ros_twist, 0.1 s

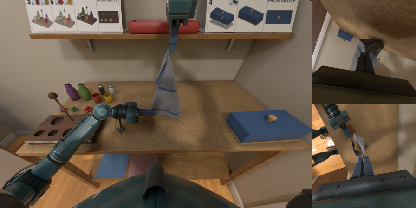R 488 -52 392, 21 0 -98, 98 -1 21, 6. L 456 17 122, 24 -93 -28, 93 31 -21, 2. Base. Head 0 41. Camera 113 0 476, 75 0 -66, 0 -100 0

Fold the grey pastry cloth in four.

right_twist: {linear: {x: 0.000, y: 0.000, z: 0.000}, angular: {x: 0.00, y: 0.00, z: 0.00}}
right_gripper: {position: 0.006}
left_twist: {linear: {x: 0.000, y: 0.000, z: 0.000}, angular: {x: 0.00, y: 0.00, z: 0.00}}
left_gripper: {position: 0.000}
cmd_vel: {linear: {x: 0.000, y: 0.000}, angular: {z: 0.00}}
head: {pan: 0.00, tilt: 0.00}
